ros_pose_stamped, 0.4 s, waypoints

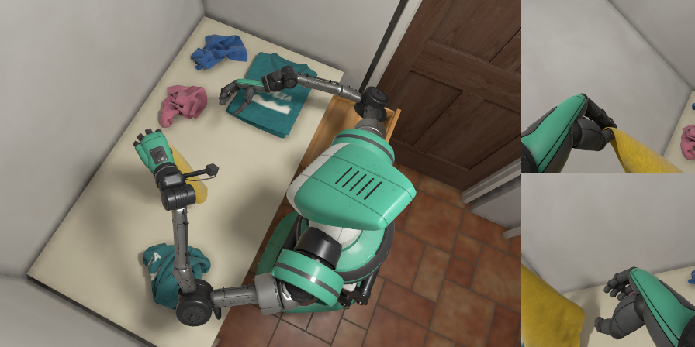R 515 -208 1063, 20 88 -43, 98 -15 15, 45, tips 15 17 125, 21 77 126, 4 77 125, -13 77 121, -28 79 110. L 574 77 1269, 58 -31 -75, -59 48 -65, 0, tips 16 -41 125, 22 -52 126, 6 -47 126, -13 -47 121, -28 -49 109. Base. Camera 136 351 2187, 15 -32 -93, -89 -45 2
right_pose: {position: {x: 0.5154, y: -0.2084, z: 1.0633}, orientation: {x: -0.615, y: -0.580, z: -0.442, w: 0.299}}
right_gripper: {position: 0.0452}
right_thumb: {thumb_x: 0.0150, thumb_y: 0.0166, thumb_z: 0.1247}
right_index: {index_x: 0.0215, index_y: 0.0768, index_z: 0.1257}
right_middle: {middle_x: 0.0040, middle_y: 0.0767, middle_z: 0.1253}
right_ring: {ring_x: -0.0130, ring_y: 0.0772, ring_z: 0.1212}
right_little: {little_x: -0.0275, little_y: 0.0789, little_z: 0.1095}
left_pose: {position: {x: 0.5744, y: 0.0765, z: 1.2695}, orientation: {x: -0.421, y: 0.836, z: -0.289, w: 0.200}}
left_gripper: {position: 0.0000}
left_thumb: {thumb_x: 0.0160, thumb_y: -0.0409, thumb_z: 0.1246}
left_index: {index_x: 0.0216, index_y: -0.0520, index_z: 0.1262}
left_middle: {middle_x: 0.0062, middle_y: -0.0475, middle_z: 0.1257}
left_ring: {ring_x: -0.0130, ring_y: -0.0470, ring_z: 0.1212}
left_little: {little_x: -0.0276, little_y: -0.0489, little_z: 0.1091}
base: {forward: 0.0000, left: 0.0000, turn_left: 0.000}

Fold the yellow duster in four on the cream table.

right_pose: {position: {x: 0.5039, y: -0.1966, z: 1.0399}, orientation: {x: -0.642, y: -0.477, z: -0.508, w: 0.320}}
right_gripper: {position: 0.0454}
right_thumb: {thumb_x: 0.0151, thumb_y: 0.0164, thumb_z: 0.1247}
right_ring: {ring_x: -0.0129, ring_y: 0.0772, ring_z: 0.1212}
right_little: {little_x: -0.0276, little_y: 0.0790, little_z: 0.1095}
left_pose: {position: {x: 0.5657, y: 0.0741, z: 1.2995}, orientation: {x: -0.306, y: 0.874, z: -0.325, w: 0.194}}
left_gripper: {position: 0.0003}
left_thumb: {thumb_x: 0.0206, thumb_y: -0.0783, thumb_z: 0.1033}
left_index: {index_x: 0.0186, index_y: -0.0275, index_z: 0.1137}
left_middle: {middle_x: 0.0048, middle_y: -0.0364, middle_z: 0.1194}
left_ring: {ring_x: -0.0129, ring_y: -0.0472, ring_z: 0.1216}
left_little: {little_x: -0.0271, little_y: -0.0489, little_z: 0.1090}
base: {forward: -0.0001, left: -0.0001, turn_left: -0.001}
